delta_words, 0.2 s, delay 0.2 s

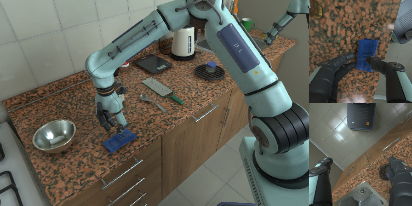R 577 360 862, 0 100 0, -100 0 7, 152, tips 0 -92 177, 15 90 178, -15 90 178. L -175 593 582, 2 100 0, 80 -1 -60, 30, tips 0 27 177, 15 -26 178, -15 -26 178. Camera 658, -2 63 78, 100 2 0

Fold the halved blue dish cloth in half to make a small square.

R right 0 L right 12 up 5 away 4 ccw 17 tipright 1 open 1t500500500i500500500m500500500
